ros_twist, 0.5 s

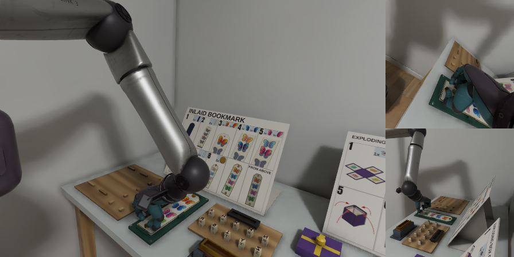R 441 -68 18, 5 11 -99, 41 90 12, 7, tips 17 31 106, 18 63 108, 7 43 74, -10 41 66, -22 39 59. Base. Camera -6 -306 423, 93 25 -26, 27 -96 4

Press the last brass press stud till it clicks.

twist: {linear: {x: 0.018, y: 0.051, z: 0.002}, angular: {x: 0.31, y: -0.13, z: 0.00}}
gripper: {position: 0.007}
thumb: {thumb_x: 0.000, thumb_y: 0.000, thumb_z: 0.000}
index: {index_x: 0.000, index_y: 0.000, index_z: 0.000}
middle: {middle_x: 0.000, middle_y: 0.000, middle_z: 0.000}
ring: {ring_x: 0.000, ring_y: 0.000, ring_z: 0.000}
little: {little_x: 0.000, little_y: 0.000, little_z: 0.000}
cmd_vel: {linear: {x: 0.000, y: 0.000}, angular: {z: 0.000}}
